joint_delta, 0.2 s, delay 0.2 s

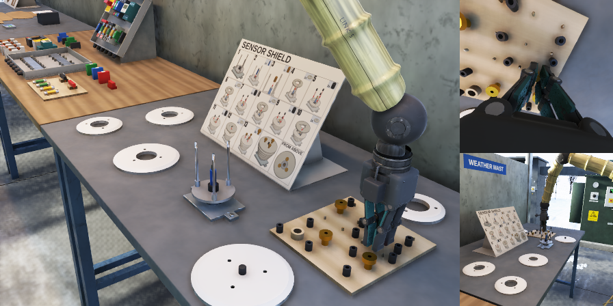R joints 112 19 -37 90 54 -35 -56, 615 -701 45, 0 0 -100, -41 -91 0, 8. Torso joints 775. Camera -137 -812 555, 78 44 -43, 49 -87 0

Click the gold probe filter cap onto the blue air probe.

R553450490567503502546492
